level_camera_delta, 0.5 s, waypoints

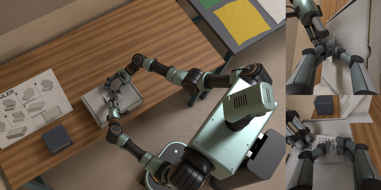R -88 1561 654, -68 54 -49, -59 0 81, 10, tips 0 -14 146, 12 13 146, -12 13 146. L -53 1555 589, -1 44 90, 35 84 -41, 0, tips 0 5 145, 12 -7 146, -12 -8 146. Base. Camera 2476, 6 93 37, 100 -6 0

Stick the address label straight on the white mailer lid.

R500507500t500500499i500500500m500500500 L500500500t500487494i500510495m500510496 B500500500
